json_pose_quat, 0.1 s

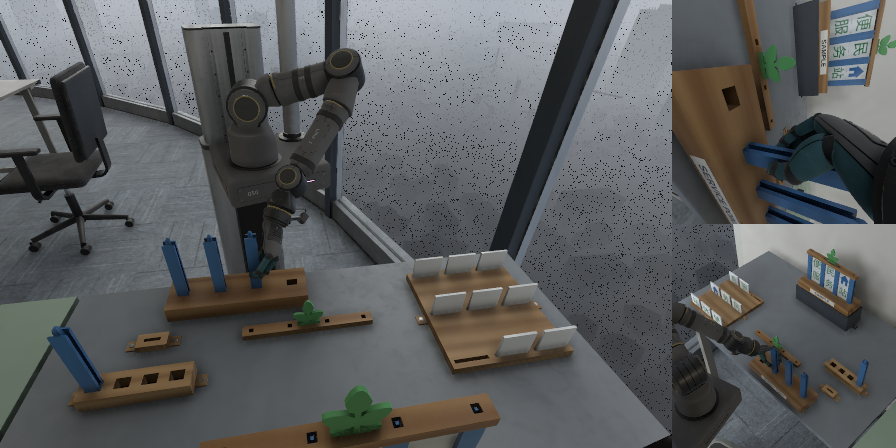R 390 -105 84, -14 -59 -80, 97 -23 0, 14, tips 13 25 105, 18 52 105, 4 51 106. Base. Camera 999 -217 625, -73 38 -57, 45 90 2
{"arm": {"position": [0.390, -0.105, 0.084], "rotation": [0.196, 0.742, 0.590, -0.250], "gripper": 0.014, "thumb": [0.013, 0.025, 0.105], "index": [0.018, 0.052, 0.105], "middle": [0.004, 0.051, 0.106]}, "base": [0.000, 0.000, 0.000]}

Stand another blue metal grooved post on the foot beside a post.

{"arm": {"position": [0.390, -0.103, 0.086], "gripper": 0.015, "thumb": [0.013, 0.025, 0.104], "index": [0.018, 0.053, 0.105], "middle": [0.004, 0.052, 0.106]}}
